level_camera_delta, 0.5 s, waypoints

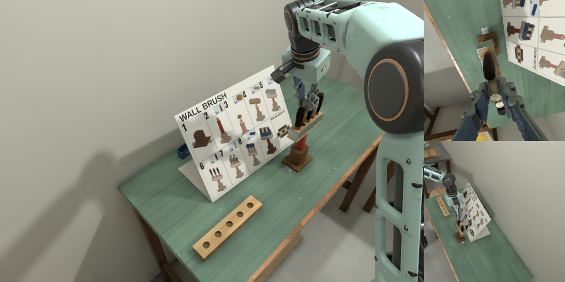R 246 476 653, 24 94 24, -69 -1 73, 20. Base. Camera 751, -3 69 73, 100 5 0

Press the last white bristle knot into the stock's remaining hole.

R501507500500500500490 B500500500
